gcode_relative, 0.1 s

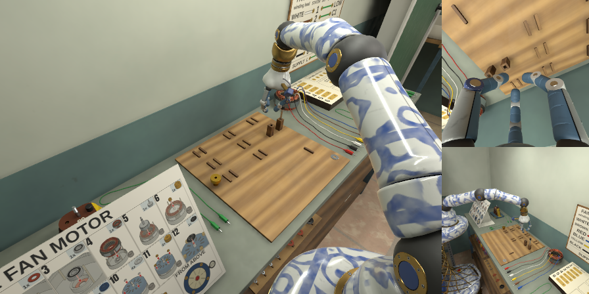R 508 -486 156, 9 -1 -100, 94 33 8, 28, tips 0 -22 147, 19 11 147, -19 11 147. Base. Camera 204 247 632, 44 -62 -65, -81 -58 0

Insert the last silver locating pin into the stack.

G91 G1 X0.0 Y0.0 Z0.0 A0.0 B0.0 C0.0 S28.1
M100 (base) -1.6 -8.8 0.0
